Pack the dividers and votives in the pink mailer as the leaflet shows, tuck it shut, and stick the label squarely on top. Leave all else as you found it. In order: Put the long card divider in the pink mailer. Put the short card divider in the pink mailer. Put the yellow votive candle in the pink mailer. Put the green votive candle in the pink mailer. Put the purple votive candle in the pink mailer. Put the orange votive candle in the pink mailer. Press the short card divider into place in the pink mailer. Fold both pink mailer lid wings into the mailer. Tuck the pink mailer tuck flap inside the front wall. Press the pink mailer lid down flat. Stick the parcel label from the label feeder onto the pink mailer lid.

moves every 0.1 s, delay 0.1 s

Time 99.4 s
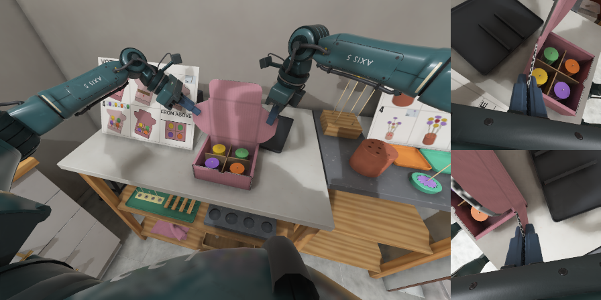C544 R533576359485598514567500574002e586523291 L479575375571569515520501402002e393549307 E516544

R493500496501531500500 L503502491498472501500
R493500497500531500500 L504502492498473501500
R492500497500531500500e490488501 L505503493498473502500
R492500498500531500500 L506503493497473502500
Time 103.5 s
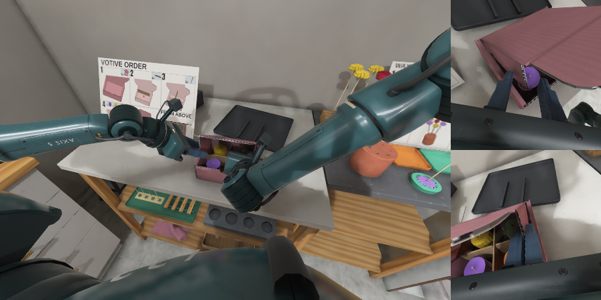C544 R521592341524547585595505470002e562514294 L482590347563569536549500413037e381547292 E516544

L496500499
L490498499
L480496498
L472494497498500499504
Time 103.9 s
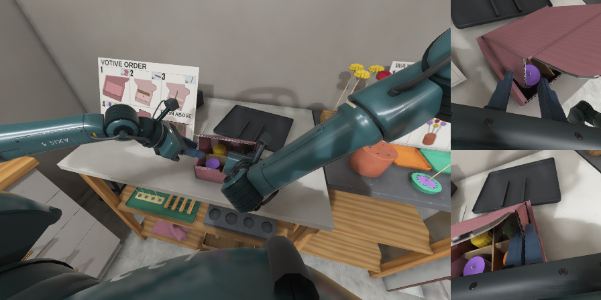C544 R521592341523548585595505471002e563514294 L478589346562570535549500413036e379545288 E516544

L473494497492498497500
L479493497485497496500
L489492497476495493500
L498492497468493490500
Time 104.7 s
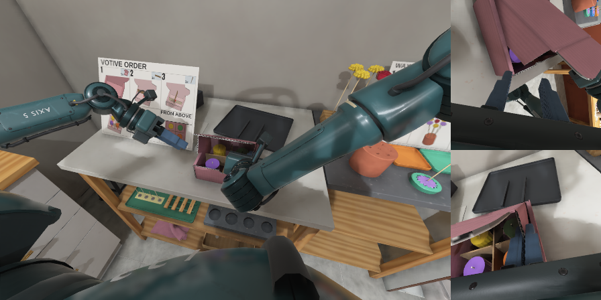C544 R520591341523548585596505471002e563514294 L470582343578562492551429451040e379545289 E516544

L505488498461492488500
L505487500462492488500
L504487500462492488500
L503487501461491488500
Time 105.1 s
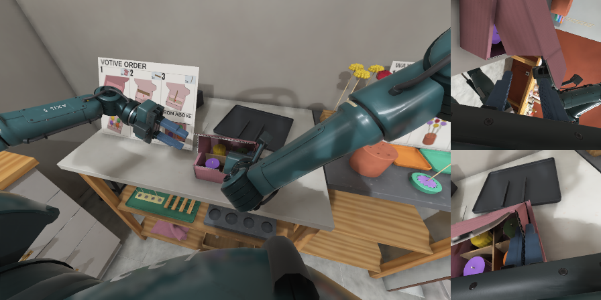C544 R520591341523548585596505471002e563514294 L472576343591531473536408514040e383548294 E516544

L503487502462492488500
L503487503464492488500
L503490503472494491500
L501494502482496494500
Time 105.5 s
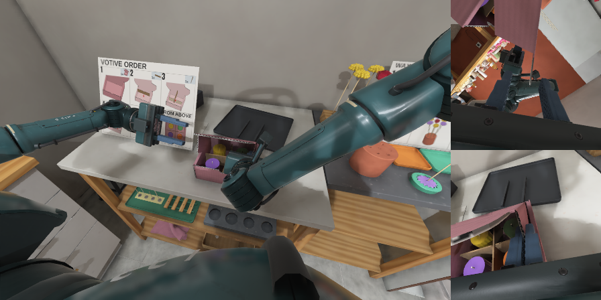C544 R520591341523548585596505471002e563514294 L473571344596503474518421558040e384551295 E516544

L500497501491498497500
L500499500
hold
hold
L504500499
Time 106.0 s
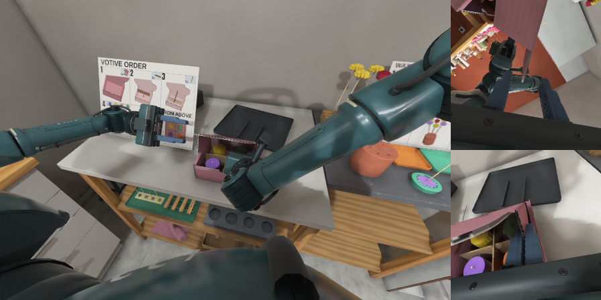C544 R520591341523548585596505471002e563514294 L473571344597500475516424563040e384552295 E516544

L510500497
L518500495
L522500494
L520499495
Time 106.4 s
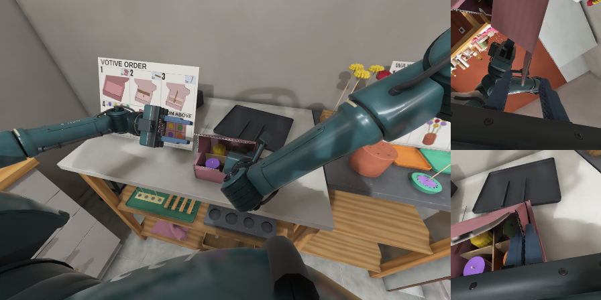C544 R520591341523548585596505471002e563514294 L479571343597500475516423562040e385553296 E516544

L515500496500500500460
L508500498
hold
hold
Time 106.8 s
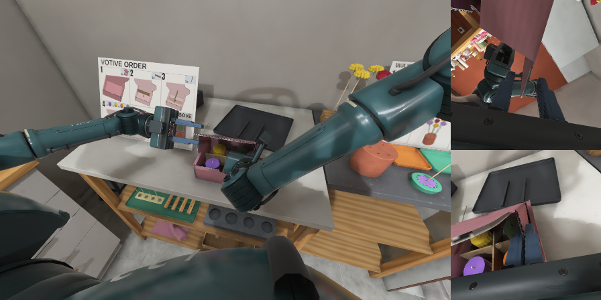C544 R520591341523548585596505471002e563514294 L484571341597500475516423562019e386554297 E516544

hold
hold
hold
hold
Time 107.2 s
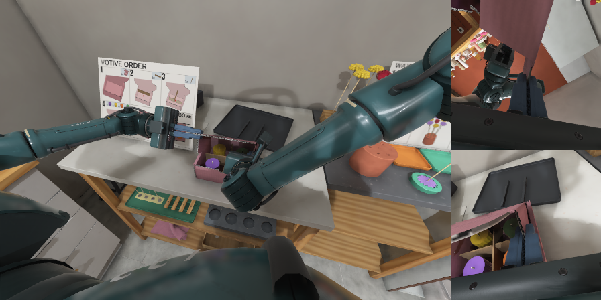C544 R520591341523548585595505471002e563514294 L484571341597500475516423562002e386554297 E516544

R500500500501500500512
hold
hold
hold
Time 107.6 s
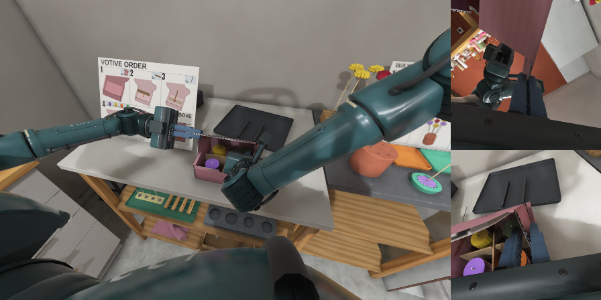C544 R520591341523547585596506471014e563514294 L484571342597500475516423562002e386554297 E516544

hold
R499498496
R497494490e496493498
R495490482e494490497
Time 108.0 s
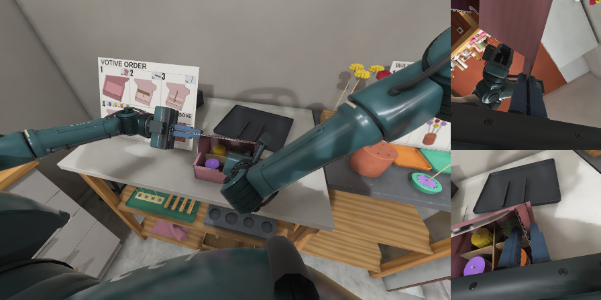C544 R520590339523547585596506471014e562513294 L484571342597500475516423562002e386554297 E516544

R494488477
R495489480
R498492486
R506496492
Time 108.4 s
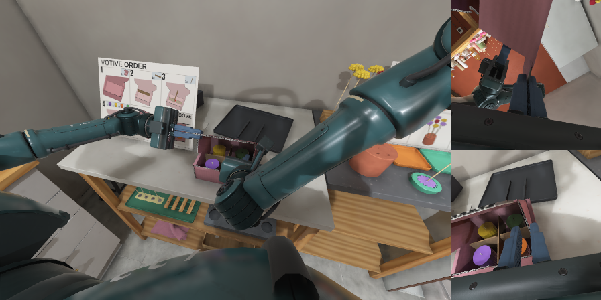C544 R518586331523547585596506471014e560510293 L484571342597500475516423562002e386554297 E516544

R517498495 L500501499502501500500
R531498495498499500500e527488492 L499506495509501498500
R541496495496497500500e540482485 L498512491517500495500
R541496500489491499500e555476474 L497519488527500493500
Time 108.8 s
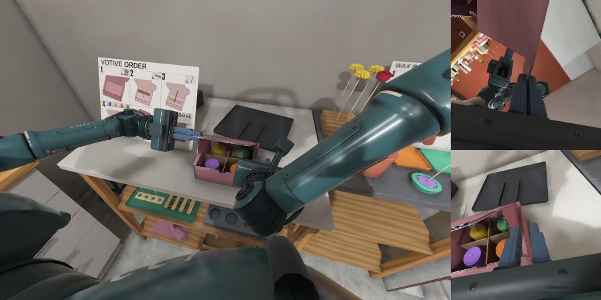C544 R530584329521549584596505473014e572505289 L484573340597500475513415551002e385555296 E516544

R535496506481485499500e562473462 L497524487534500491500
R527495511476481499500e556473456 L497526488536500490500
R521496513475478499486e538475458 L498526491536500490500
R513497514481477499500e519481470 L499521494532500491500
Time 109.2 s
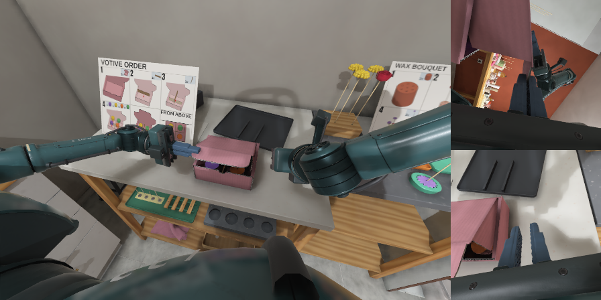C544 R543583333502574567600498499010e594493272 L482584335597500475501400503002e385559293 E516544

R508499514488478499500e504486483 L499516497526500493500
R507502514491479499500e490484492 L500512499523500493500
R505502515493480499500e488489498 L500512500522500493500
R503502517496480499500e507509503 L500510501521500494500
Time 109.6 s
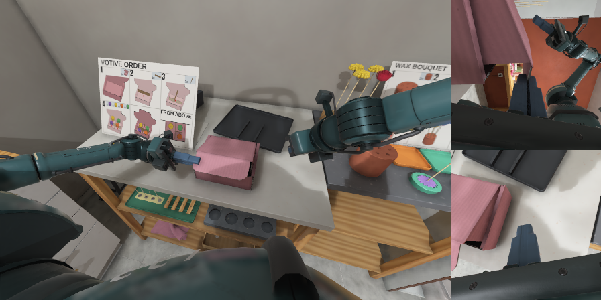C544 R546583340482583552594499534000e593487268 L482591334597500475491407463002e386562293 E516544

R502505517498479499500e530532506 L500510501520500494500
R502507516499478499500e538546507 L501509501519499494500
R499508519500476500500e536557509 L501507503522499493500e503505501
R494511524501473503500e529569513 L502503506528500491500
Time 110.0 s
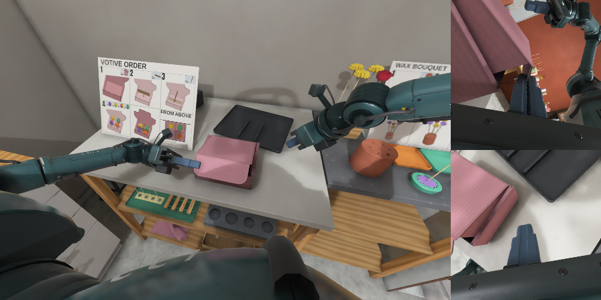C544 R546585347468584544581500559000e607506271 L482594334597501475485422440002e387565293 E516544

R490515529503471505500e516574517 L502499508531500491500
R482519532506471509500 L503494510528500492500
R473521533509472514500 L502490509519500493500
R467522533510475516500 L501489504500500498500
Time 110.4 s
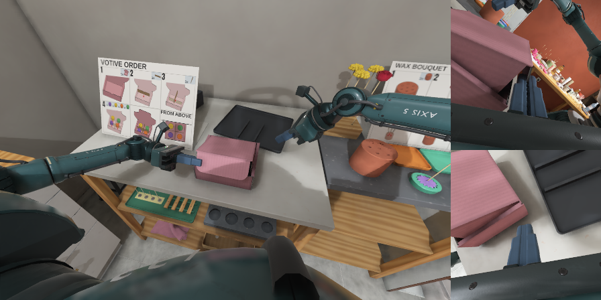C544 R539593361441575531549503587000e607536280 L483593338597501475479452415002e389567294 E516544

R465522532509479515500 L500489499482500504500
R463520526508484512500 L499485497467500508500
R462519521506489509500 L499481497459500510500
R463517515503495505500 L499482499463500509500
